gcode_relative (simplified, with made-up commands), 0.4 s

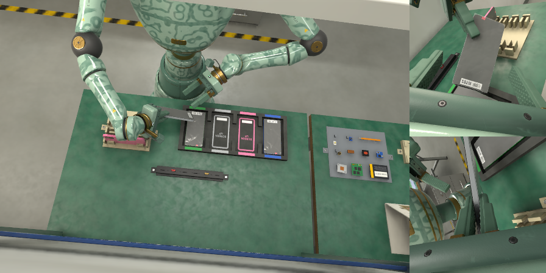R 428 -10 146, -60 45 -66, 67 -17 -72, 8. L 350 75 163, 62 -71 -34, -74 -39 -55, 98. Base. Camera 862 115 1131, -35 3 -94, -12 99 8

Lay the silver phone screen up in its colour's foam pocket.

T1 G91 G1 X0.0 Y0.0 Z0.0 A0.0 B0.0 C0.0 S0.3
T2 G91 G1 X-4.6 Y-3.1 Z1.9 A2.3 B-3.0 C-5.4 S98.2
